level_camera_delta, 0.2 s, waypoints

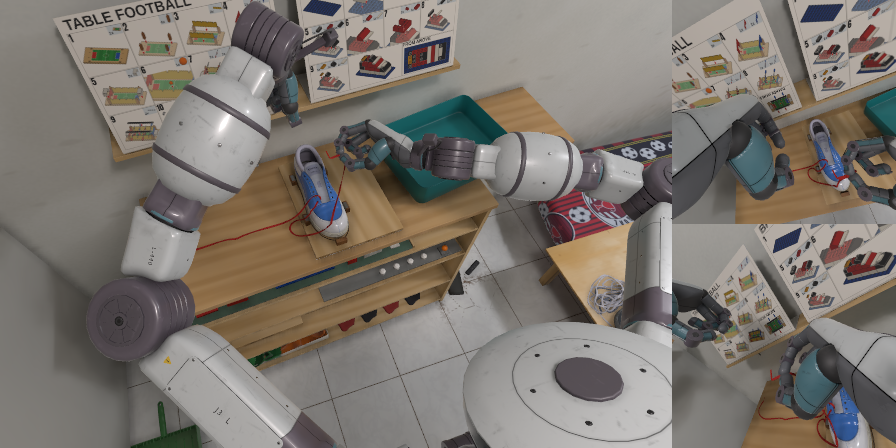R 6 720 646, -90 34 -27, -30 -4 95, 0, tips 25 50 133, 31 63 135, 9 56 79. L -96 605 650, 19 98 -9, 49 -17 -85, 3, tips 24 -42 133, 27 -75 135, 9 -55 92. Base. Camera 1826, 0 84 54, 100 0 0

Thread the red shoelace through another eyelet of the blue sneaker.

R500500500t501508496i498492494m500499501 L501500501501500500499t526486502i498478509m499495518 B501500500
